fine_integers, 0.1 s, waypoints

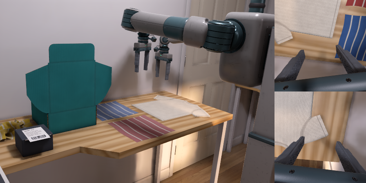R 732 -180 150, -1 0 -100, 100 -9 -1, 88. L 705 45 228, 0 0 -100, -24 97 0, 88. Base. Camera -497 1156 547, 71 -65 -27, -66 -75 6
73169,-17972,15006,-23125,-21226,71,8818,70527,4501,22756,-3808,31180,44,8818,0,0,0

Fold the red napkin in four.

73291,-18009,13392,-23104,-21197,-73,8268,69400,6159,19889,-7057,30642,-1,8268,1,18,-4
